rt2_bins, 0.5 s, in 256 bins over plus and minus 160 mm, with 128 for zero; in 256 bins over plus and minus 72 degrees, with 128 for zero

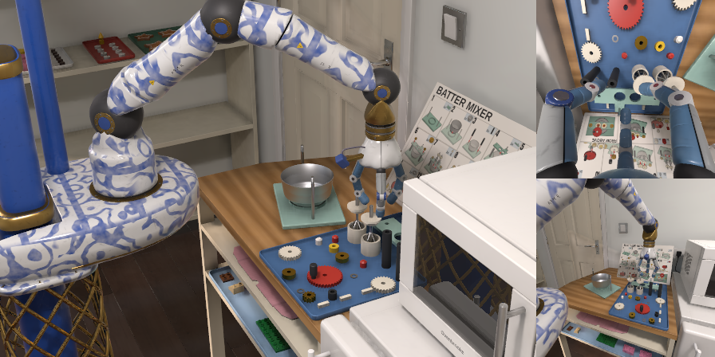R 511 -319 950, 0 -1 -100, 46 89 -1, 50, tips 0 -40 147, 26 15 147, -25 14 147. Base. Camera -266 -1564 1753, 35 82 -45, 91 -41 -4

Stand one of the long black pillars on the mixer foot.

0 130 110 108 129 129 130 207 128 135 128 124 126 127 131 126 127 128 128 128
